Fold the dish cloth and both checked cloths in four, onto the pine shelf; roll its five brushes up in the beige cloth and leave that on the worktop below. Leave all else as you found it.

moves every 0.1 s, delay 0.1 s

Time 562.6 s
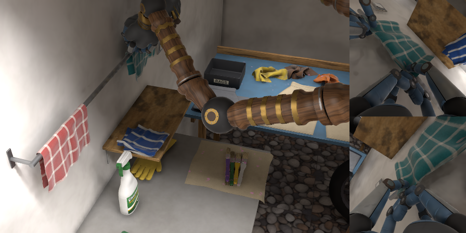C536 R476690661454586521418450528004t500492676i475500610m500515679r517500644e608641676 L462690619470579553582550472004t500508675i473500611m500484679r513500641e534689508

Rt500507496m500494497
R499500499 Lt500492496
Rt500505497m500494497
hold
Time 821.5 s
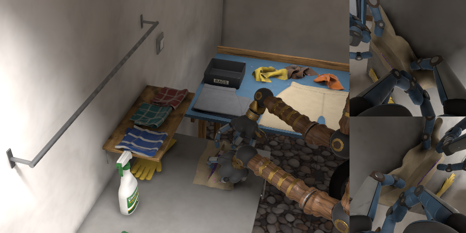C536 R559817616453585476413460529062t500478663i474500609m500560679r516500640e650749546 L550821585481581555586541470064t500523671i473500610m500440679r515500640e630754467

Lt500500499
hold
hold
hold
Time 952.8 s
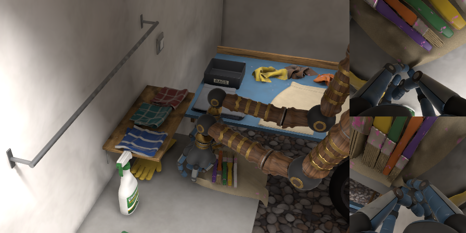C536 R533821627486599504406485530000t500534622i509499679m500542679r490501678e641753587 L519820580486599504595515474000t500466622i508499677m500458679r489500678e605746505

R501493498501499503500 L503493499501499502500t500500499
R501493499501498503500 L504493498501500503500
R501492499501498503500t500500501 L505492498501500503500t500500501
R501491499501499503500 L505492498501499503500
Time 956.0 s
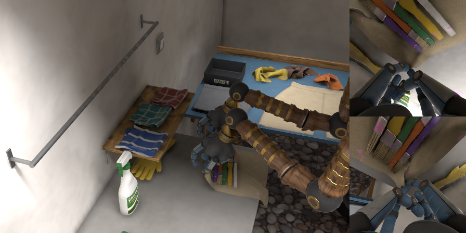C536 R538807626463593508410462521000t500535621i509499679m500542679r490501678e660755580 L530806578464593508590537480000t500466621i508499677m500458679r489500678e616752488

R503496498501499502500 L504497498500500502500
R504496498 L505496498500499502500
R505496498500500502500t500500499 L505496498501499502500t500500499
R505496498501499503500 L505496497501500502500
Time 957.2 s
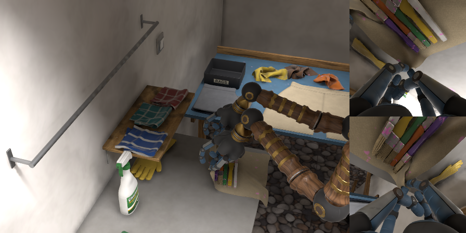C536 R543803625452587509414452517000t500535622i509499679m500542679r490501678e671755576 L537801577453588509586548483000t500466622i508499677m500458679r489500678e620754480

R509496498501499503500 L509496498501500504500
R508496498501500504500 L508496497500500504500t500500499
R508497497501500504500 L508496497501499503500
R508496498501499504500t500500501 L509496498501499503500t500500501
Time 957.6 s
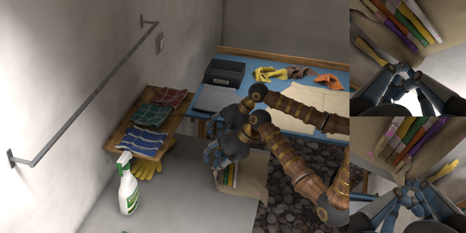C536 R547801625448585510417447515000t500535621i509499679m500542679r490501678e676755573 L541799576448585510583553484000t500466621i508499677m500458679r489500678e621755476

R508497498500499503500 L509497498500500504500
R508497498500500503500 L508497497500500503500
R508497498501500503500 L507497497501500503500
R507497498501500503500 L507497498501499503500
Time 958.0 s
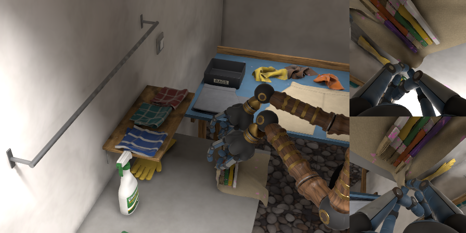C536 R549800624444582510419443515000t500535622i509499679m500542679r490501678e682754571 L544798575444582510581557485000t500466622i508499677m500458679r489500678e622755473

R506498498500500503500t500500499 L507498498500499503500t500500499
R507499498500499502500t500499498 L506498498500500502500
R506498499501499502500t500499499 L506498498501500502500
R505498499501500502500 L505499498
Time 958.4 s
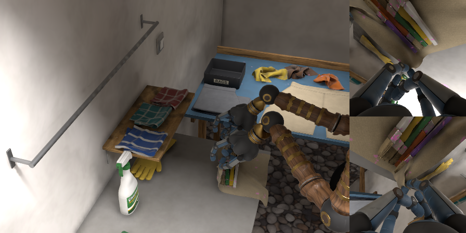C536 R552800624441580510421440514000t500535621i509499679m500542679r490501678e686753569 L546797575441580510579560486000t500466621i508499677m500458679r489500678e623755471

R504498498t500500501 L504499498500500501500t500500501
R502499498500500501500
hold
hold
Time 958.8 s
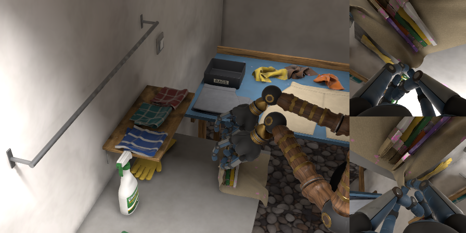C536 R553799623439579511423438513000t500534621i509499679m500542679r490501678e688752568 L548797575439579511578561487000t500466622i508499677m500458679r489500678e623755469

hold
Rt500500499 Lt500500499
hold
hold
R503499498 L503500498500500501500
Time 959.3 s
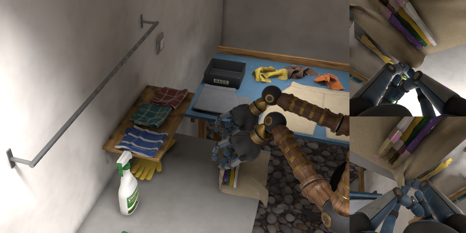C536 R553799624439579511423438513000t500534620i509499679m500542679r490501678e688752568 L548797575440579511578561487000t500466621i508499677m500458679r489500678e623755469

R505499498500500501500t500500501 L505500498t500500501
R506499498501500502500 L506500498500500502500
R507500497501500502500 L506500497501500503500
R508500496500500502500 L507501496
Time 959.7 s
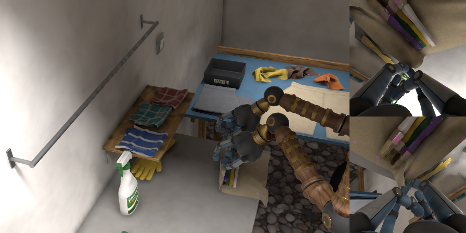C536 R555799623438577511424437513000t500534621i509499679m500542679r490501678e691752567 L549797574438577511576563487000t500466622i508499677m500458679r489500678e624755468

R508500497500500503500 L508502496500500502500
R509501497501500503500t500500499 L509502497500500503500t500500499
R510502497501500503500 L509502497501500503500t500500498
R509501497501500503500 L509502497501500503500t500500499
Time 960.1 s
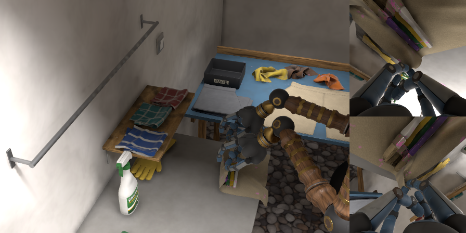C536 R558800622435575511426434513000t500534621i509499679m500542679r490501678e695750565 L552798573435575511574566487000t500466622i508499677m500458679r489500678e624755465

R510501496500500503500 L509503497500499504500
R510502496500500503500t500500501 L510504496500500504500t500500501
R510504497501500503500 L510505496501500503500t500500501
R510505497501500504500 L510505497501500503500t500500501
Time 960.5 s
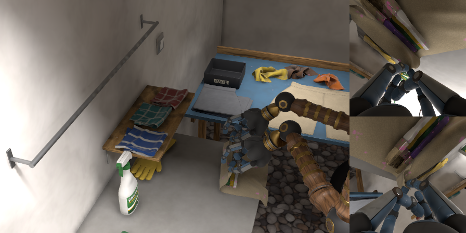C536 R562801621432572512429431512000t500534621i509499679m500542679r490501678e701748562 L556800572431571512570570488000t500466621i508499677m500458679r489500678e625755462

R510506497501500504500 L510506497500500503500
R509506497501500503500 L509507497500500503500
R509506497500500503500t500500499 L508507497501500503500t500500499
R509506497500500503500 L507507497501500503500
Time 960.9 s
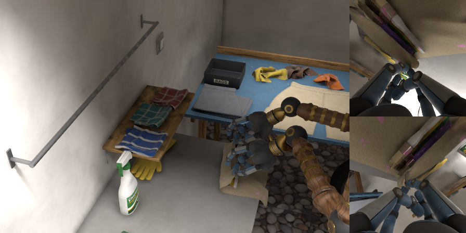C536 R566804620428568513433427511000t500534621i509499679m500542679r490502678e707746560 L560803571428568512567573488000t500466622i508499677m500458679r489500678e625755460

R508506497501500502500 L508506498
R507505497 L507506498500500501500
R507505498500500501500t500500501 L506507498500500501500t500500501
R506506498500500502500 L505507498500500501500
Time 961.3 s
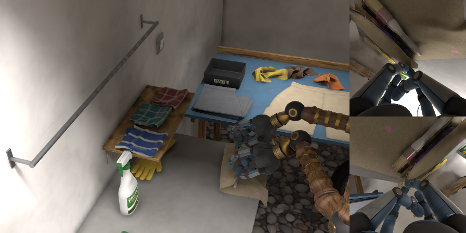C536 R569806619426566513434425511000t500534620i509499679m500542679r490502678e710744560 L563806571426566512565575489000t500466621i508499677m500458679r489500678e625755459

R505505498 L505506498500500501500
R505505498 L504505498
R504504498500500501500 L504505498501500501500
R504504498t500500499 L503505499t500500499
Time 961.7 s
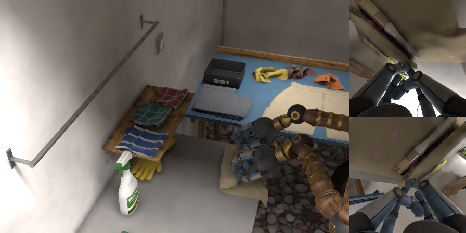C536 R571809619425565513436424511000t500534622i509499679m500542679r490502678e713743560 L564809570425565512564576489000t500466622i508499677m500458679r489500678e625755458

R503503499 L503504499500500501500
R502501499
R501500499
Rt500500501 Lt500500501
